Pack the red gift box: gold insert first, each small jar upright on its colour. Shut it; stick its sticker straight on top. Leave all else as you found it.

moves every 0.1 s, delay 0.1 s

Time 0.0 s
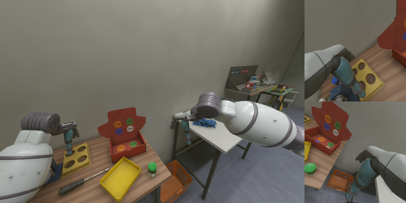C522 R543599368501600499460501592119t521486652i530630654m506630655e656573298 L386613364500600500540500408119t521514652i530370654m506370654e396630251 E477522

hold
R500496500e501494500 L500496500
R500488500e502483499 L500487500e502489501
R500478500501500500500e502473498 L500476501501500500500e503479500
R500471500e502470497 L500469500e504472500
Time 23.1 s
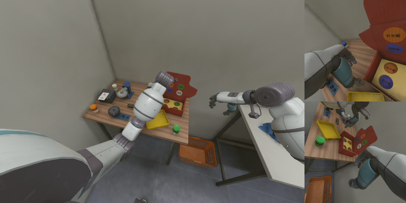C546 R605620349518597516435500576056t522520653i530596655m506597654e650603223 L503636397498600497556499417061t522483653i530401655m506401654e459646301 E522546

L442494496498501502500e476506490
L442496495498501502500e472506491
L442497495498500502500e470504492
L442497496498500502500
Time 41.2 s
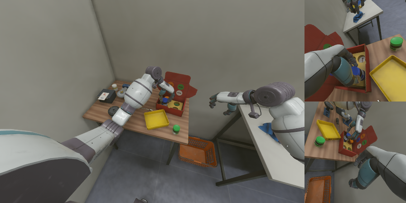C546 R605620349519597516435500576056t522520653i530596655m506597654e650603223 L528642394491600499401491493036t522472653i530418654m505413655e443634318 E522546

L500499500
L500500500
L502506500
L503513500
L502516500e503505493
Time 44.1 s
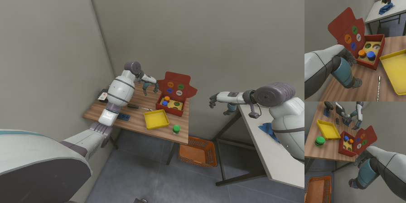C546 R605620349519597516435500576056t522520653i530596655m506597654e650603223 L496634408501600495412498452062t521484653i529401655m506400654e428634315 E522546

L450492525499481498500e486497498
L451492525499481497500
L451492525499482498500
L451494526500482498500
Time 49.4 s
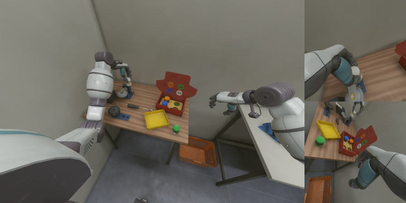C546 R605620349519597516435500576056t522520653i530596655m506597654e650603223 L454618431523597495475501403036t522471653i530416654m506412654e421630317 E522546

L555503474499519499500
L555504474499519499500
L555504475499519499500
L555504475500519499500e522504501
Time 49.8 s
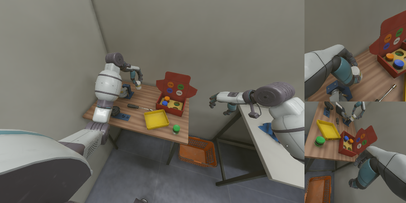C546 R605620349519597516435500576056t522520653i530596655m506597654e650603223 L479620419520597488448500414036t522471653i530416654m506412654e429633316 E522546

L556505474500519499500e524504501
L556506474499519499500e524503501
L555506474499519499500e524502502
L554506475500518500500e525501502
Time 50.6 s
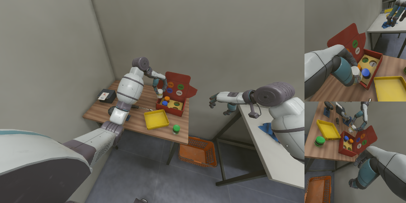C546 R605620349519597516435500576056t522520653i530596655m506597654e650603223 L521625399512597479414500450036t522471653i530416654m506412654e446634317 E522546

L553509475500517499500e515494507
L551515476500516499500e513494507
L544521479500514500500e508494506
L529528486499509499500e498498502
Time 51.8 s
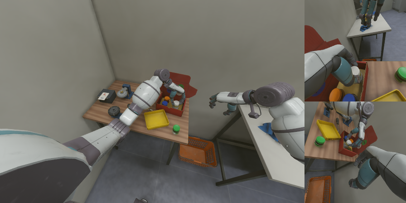C546 R605620349519597516435500576056t522520653i530596655m506597654e650603223 L550641385505597476402500480036t522471653i530416654m506412654e453633319 E522546

hold
hold
hold
L502506500
L502513500
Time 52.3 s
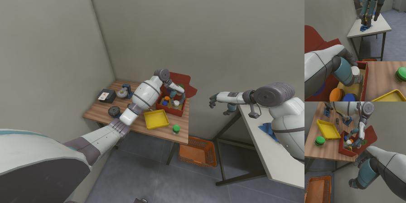C546 R605620349519597516435500576056t522520653i530596655m506597654e650603223 L550641385505597476402500480036t522471653i530416654m506412654e453633319 E522546

L502518500
L500517500
L500517500
L499515500501500500500
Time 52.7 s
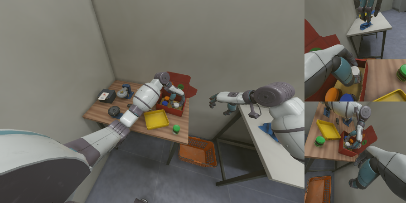C546 R605620349519597516435500576056t522520653i530596655m506597654e650603223 L550649386505597476402500480036t522471653i530416654m506412654e453635317 E522546

L500510500
L500503500
hold
hold
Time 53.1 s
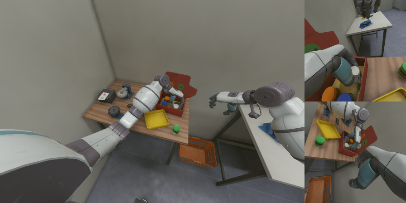C546 R605620349519597516435500576056t522520653i530596655m506597654e650603223 L550652386505597477402500480036t522471653i530416654m506412654e452636316 E522546

R485504498499505500500t500498500i500502500m500501500 L500501500t501487498i500508498m501505499
R469508496499510499500t500497500i500503500m500503500 Lt500496499i500503499m500502499
R455511494498514499500t500497500 Lt500501500i500499500m500499500
R449511493499516499500 L499498500
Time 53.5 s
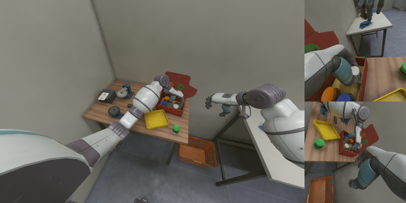C546 R597622348521597513443501582060t522518653i530598655m506598654e648605225 L550652386505597477402500480038t521472653i530416654m506412654e452636316 E522546

R446513493499517499500 L499496500i500499500m500499500
R446514493498517499500 L500492500t500501500i500499500m500499500
R447513493498517500500 L498482501t500503500i500497500m500497500
R448514493498517500500 L493473502502501500500t500507500i500491500m500493500
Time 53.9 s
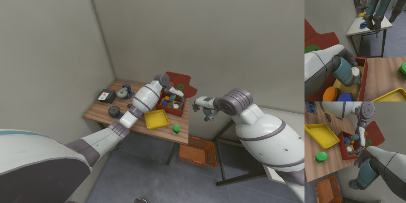C546 R573628344524597504467504594062t522517653i530599655m506600654e635618237 L550648386505597477402500480042t521474653i530414654m506409654e452635317 E522546

R448518493498517499500 L476470506506502501500i500491500
R449522493498516499500 L460474510510502502500i500493500m500496500
R451526492498516499500 L449478513512502502500
R456529491498516499500 L447480513513503502500e461497499
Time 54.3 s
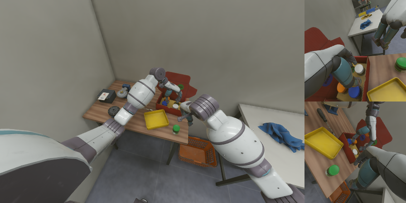C546 R555636342524597496487507599062t522517653i530599655m506600654e622626245 L539639389503599487402500482055t521480653i530405654m506403654e445633319 E522546

R469529493499511499500 L447481512513503502500
R484527496499506499500 L447483511513503502500
R495518498 L447486510514503503500
R499509499 L446488510513503503500
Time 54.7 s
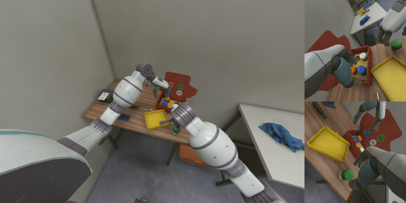C546 R544647339524597491502509600062t522517653i530599655m506600654e609635247 L514630395500600509401501487055t521480653i530404654m506403654e423631317 E522546

R500502500 L445488510510503502500e459494490
R500501500500500500500 L444488511507502501500e462493490
L445488511505501501500e464491491
L445487512503500501500e466488493
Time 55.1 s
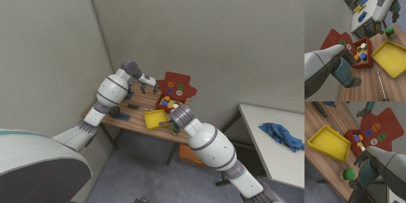C546 R544648339524597491502509600062t522517653i530599655m506600654e609636247 L494626399499598521401501490055t521480653i530404654m506403654e411629314 E522546

L446486512502501501500e468486494
R500500500 L447486511e471486495
L454488510501500501500
L464491508
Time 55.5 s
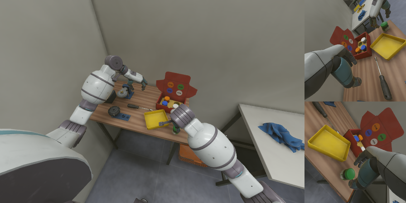C546 R544648339524597491502509600062t522517653i530599655m506600654e609636247 L472620404498597524400500491055t521480653i530404654m506403654e397624311 E522546

L479494505
L491497502
hold
L500500500
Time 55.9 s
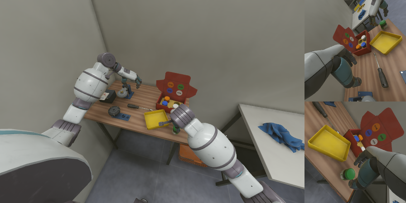C546 R544648339524597491502509600062t522517653i530599655m506600654e609636247 L464618405498597524400500490055t521480653i530404654m506403654e392621310 E522546

hold
hold
R499507500t500502500i500498500m500498500
R498514501t500506500i500495500m500495500
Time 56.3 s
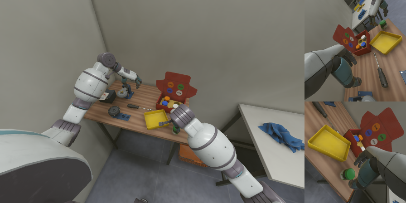C546 R544648339524597491502509600062t522517653i530599655m506600654e609636247 L464618405498597524400500490055t521480653i530404654m506403654e392620310 E522546

R498518501
R499516501i500495500m500495500
R500511500t500504500i500495500m500495500
R500506499t500499500i500494500m500495500
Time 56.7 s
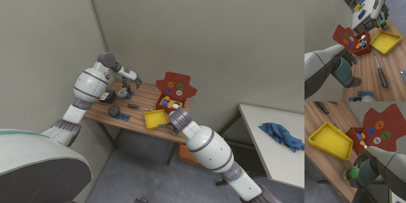C546 R543655339524597491502509600051t522522653i530593655m506594654e608637244 L464618405497597524400500490055t521480653i530404654m506403654e392620310 E522546

Ri500494500m500495500
R500501500i500494500m500495500
Ri500494500m500495500
Ri500494500m500495500
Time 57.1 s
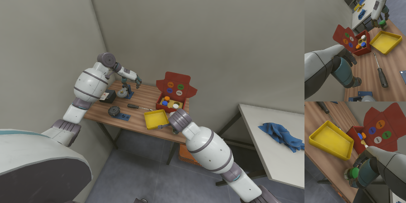C546 R543656339524597491502509600044t522521653i530585655m506587654e609638243 L464618405497597524400500490055t521480653i530404654m506403654e392620310 E522546

Ri500499500m500495500
Rm500495500
Rt500503500i500498500m499500500
Rt500510499i500493499m500499499
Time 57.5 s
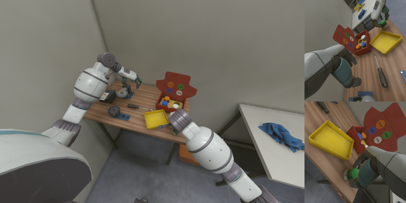C546 R543656339524597491502509600043t522520653i530584655m506583655e609638243 L464618405497597524400500490055t521480653i530404654m506403654e392620310 E522546

R500501500t500513498i500491498m500498499
Rt501514498i500491498m500497499
Rm500496499
Rt501513498
Ri500491497
hold
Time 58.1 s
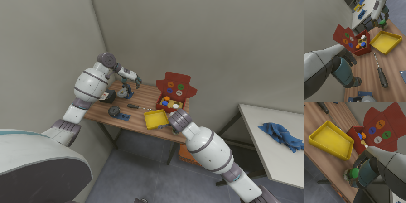C546 R543656339524597491502509600040t521523653i530583655m505583654e609638243 L464618405497597524400500490055t521480653i530404654m506403654e392620310 E522546

Rt501515498i500490497
Rt501513498i499491498
R500497500
R500483500e502495509
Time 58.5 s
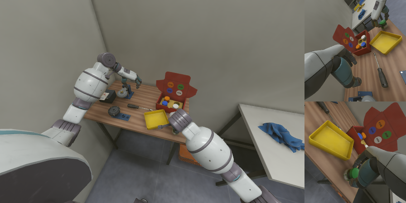C546 R543656339524597491502509600040t521523653i530583655m505583654e609638243 L464618405497597524400500490055t521480653i530404654m506403654e392620310 E522546

R500467502500499500500e503491518
R500456510500495500500t501514498i500490497e504485525
R501456519500490500500t502515498i500489497m501496498e505481529
R503461530500485500500t502517497i500487497m501495498
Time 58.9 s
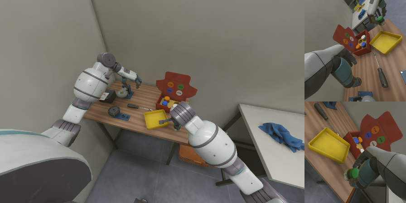C546 R543640343525597493495508600040t521523653i530583655m506583654e610632252 L464618405498597524400500490055t521480653i530404654m506403654e392620310 E522546

R505470537499482500500t502518497
R507476544500481500500
R509481548500480500500
R510488550500480500500
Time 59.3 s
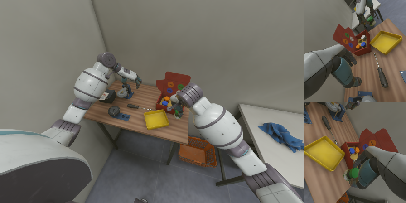C546 R545630357526596499472509596039t521523653i530582655m506583654e612625261 L464618405497597524400500490055t521480653i530404654m506403654e392620310 E522546

R512492551500480500500
R512498551501480501500
R512502549501480501500
R512507547501480501500
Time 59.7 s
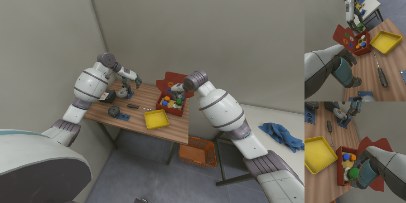C546 R550628381525597506444510582039t521523653i530582655m506583654e614614272 L464618405497597524400500490055t521480653i530404654m506403654e392620310 E522546

R511509545501480500500
R510516542501480500500
R508523537501482500500
R505530523500489500500
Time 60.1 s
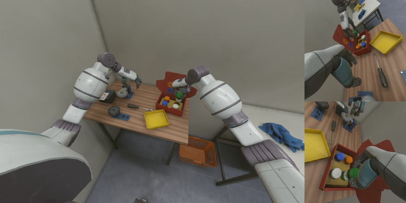C546 R554634398522597513423509564039t521523653i530582655m506583654e611608280 L464618405497597524400500490055t521480653i530404654m506403654e392620310 E522546

R503532510
R501523501501499500500
R500511499
hold
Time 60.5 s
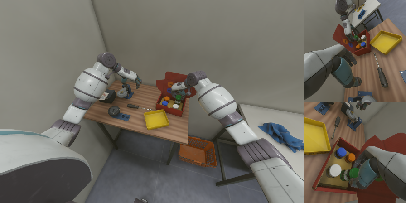C546 R555643401522597514421509561039t521523653i530582655m506583654e609610280 L464618405497597524400500490055t521480653i530404654m506403654e392620310 E522546

hold
hold
hold
hold
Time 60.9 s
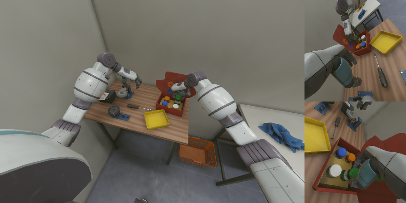C546 R555643401522597514421509561039t521523653i530582655m506583654e609610279 L464618405497597524400500490055t521480653i530404654m506403654e392620310 E522546

R500507499
R499515499 L500500500
R498520499
R499518500
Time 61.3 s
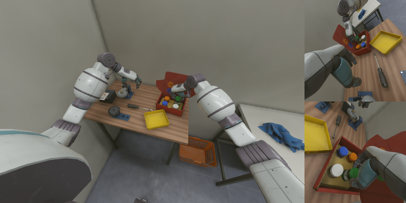C546 R554648400522597514421509561039t521523653i530582655m506583654e608612278 L464618405497597524400500490055t521480653i530404654m506403654e392620310 E522546

R500518500
R500518499
R500511500
hold
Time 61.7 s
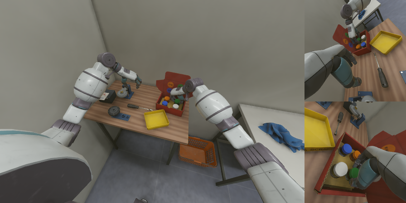C546 R554655400522597514421509561039t521523653i530582655m506583654e607614277 L464618405497597524400500490055t521480653i530404654m506403654e392620310 E522546

R500500500
hold
hold
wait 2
R500501500t501509499i500493498m500498499 L506503501501504499500
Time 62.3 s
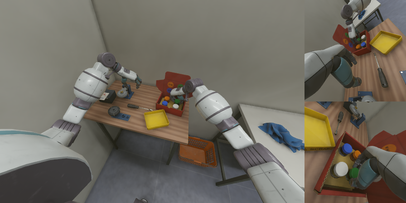C546 R554655400522597515421509561039t521523653i530582655m506583654e607615277 L464618405497597524400500490055t521480653i530404654m506403654e392620310 E522546

R500502500t500501500i500499500m500499500 L512507503503508498500
Rt500499500i500501500m500501500 L517511504504512497500
R500500500 L519512504504514497500
R500497500t501500500i500501500m500502500 L521511504504515497500
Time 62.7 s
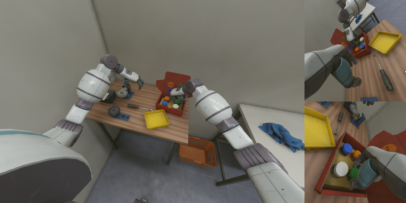C546 R554655400522596515421509561043t521521653i530584655m506584654e607615277 L469621407504596528400503503055t521480653i530404654m506403654e394622311 E522546

R500492500t500499500i500501500m500502500 L521510505505515497500
R501481500t500496500i500505500m500506500 L520507505505515496500
R501470498501498500500t500493500i500513499m500511500 L520507503505514496500
R504463493504492501500t500496500 L519504503505514497500
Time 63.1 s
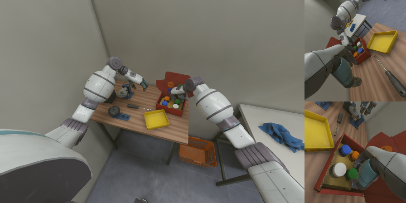C546 R554650400522596515421509560049t521519653i530587655m506588654e608614277 L478625409515594532403507525055t521480653i530404654m506403654e399623313 E522546

R508462487506486501500t500499500i500507500 L518502503505515497500
R513464485508483501500t500502500 L518497503505515497500
R513466485508482501500t500503500 L518494503505515497500
R514469486508482501500t500504500 L517489503505515497500
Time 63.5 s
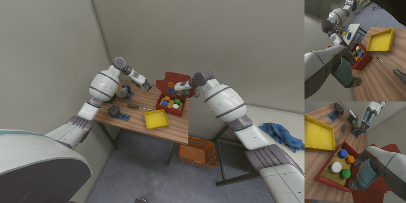C546 R558633395516594530409502542059t521517653i530597655m506596654e618609273 L487624410527590535412508547055t521480653i530404654m506403654e405622318 E522546

R515470488508482501500 L517487503504514496500
R516473489508482501500 L519486504504514496500
R517475490508482501500 L523488506505515497500
R519478491508481501500 L526490508505515498500
